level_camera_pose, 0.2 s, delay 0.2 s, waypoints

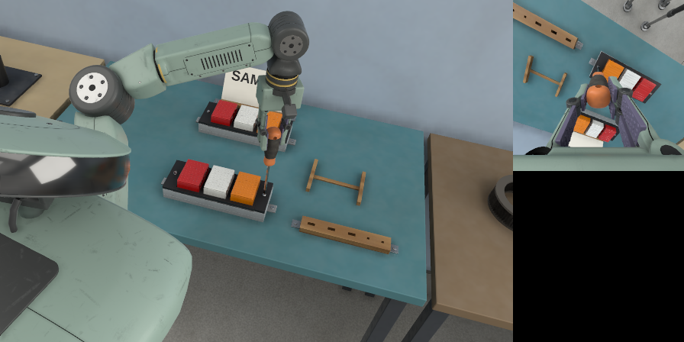R 99 666 783, 0 100 0, -98 0 -22, 31. Base. Camera 894, 7 70 71, 100 -10 0
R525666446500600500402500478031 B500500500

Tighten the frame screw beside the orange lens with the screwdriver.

R524667445500600500464500407000
